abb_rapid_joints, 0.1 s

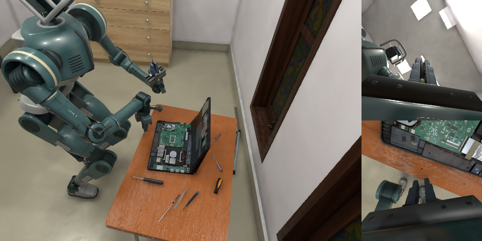R joints 35 2 -71 79 -147 91 29, 355 53 59, -1 0 -100, 61 -79 0, 14. L joints 6 31 -29 82 12 97 11, 367 214 364, 0 -35 94, 59 76 28, 9. Torso joints 257. Base. Camera 685 -828 1069, -11 70 -71, 98 20 5
T_ROB_R: MoveAbsJ [34.5,1.6,-70.6,79.4,-146.7,91.1,29.4], vmax, fine, tool0;
T_ROB_R: g_MoveTo 14.3;
T_ROB_L: MoveAbsJ [6.3,30.6,-28.9,82.3,11.7,97.3,11.2], vmax, fine, tool0;
T_ROB_L: g_MoveTo 8.8;
Set_torso [257.0];
Set_base [0.0,0.0,0.0];

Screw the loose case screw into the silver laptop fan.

T_ROB_R: MoveAbsJ [34.5,1.5,-70.7,79.2,-146.8,90.9,29.4], vmax, fine, tool0;
T_ROB_L: g_MoveTo 0.4;
